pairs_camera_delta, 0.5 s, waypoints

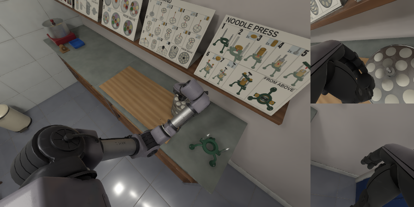R 478 422 402, 7 63 77, 89 -39 24, 96, tips 15 -12 123, 26 105 124, 5 106 125, -16 106 122, -40 102 103. L 160 -42 727, 0 55 84, 9 83 -54, 28, tips 15 -25 124, 22 -69 125, 5 -68 125, -12 -42 59, -27 -39 54. Base. Head 56 57. Camera 850, 0 -55 -84

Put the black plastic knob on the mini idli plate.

R: position x=-1 y=+0 z=+0 rotation rx=+0.0 ry=-0.1 rz=+0.0 thumb thumb_x=+0 thumb_y=+0 thumb_z=+0 | L: position x=+26 y=-14 z=+7 rotation rx=+0.3 ry=-8.6 rz=-13.0 grip=-15 thumb thumb_x=+1 thumb_y=-8 thumb_z=-2 index index_x=+0 index_y=+4 index_z=-1 middle middle_x=+0 middle_y=+3 middle_z=-1 ring ring_x=+0 ring_y=+0 ring_z=-2 little little_x=+0 little_y=-1 little_z=-2 | base forward=+0 left=+0 turn_left=+0.0
